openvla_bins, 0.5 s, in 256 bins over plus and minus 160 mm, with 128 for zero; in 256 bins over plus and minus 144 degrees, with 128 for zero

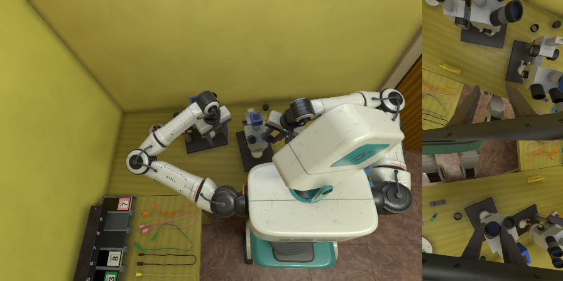R 239 -10 1006, -16 33 93, -92 -39 -3, 34. L 30 -9 1036, 16 45 88, 87 -49 9, 60. Base. Camera 1240, -16 -45 -88

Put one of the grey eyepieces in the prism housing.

129 126 139 128 128 128 1 128 128 128 128 128 128 119 128 128 128
